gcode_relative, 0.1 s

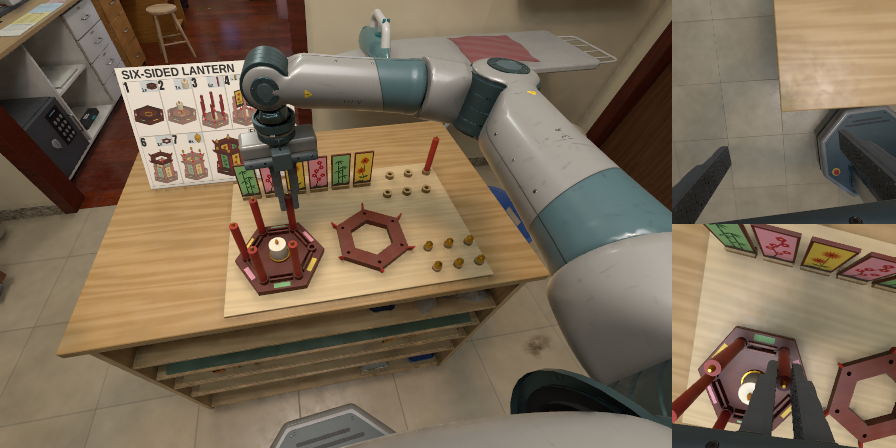R 576 -28 122, 0 0 -100, 0 -100 0, 16. L 409 443 228, 0 0 -100, 0 -100 0, 128. Base. Head -14 50. Camera 130 -17 578, 62 -16 -77, -25 -97 0

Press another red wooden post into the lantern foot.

T1 G91 G1 X0.0 Y0.1 Z-0.7 A-0.1 B0.0 C0.1 S35.6
